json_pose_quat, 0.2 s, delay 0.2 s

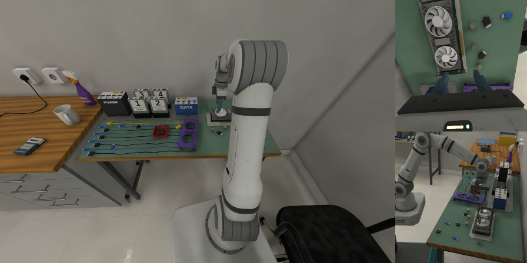R 587 -140 145, 1 0 -100, -97 26 -1, 60. Camera 1 131 590, 67 -17 -72, -24 -97 0
{"arm": {"position": [0.587, -0.140, 0.145], "rotation": [0.002, -0.610, 0.793, -0.004], "gripper": 0.060}}

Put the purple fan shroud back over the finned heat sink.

{"arm": {"position": [0.555, -0.037, 0.141], "rotation": [0.002, -0.597, 0.803, 0.000]}}
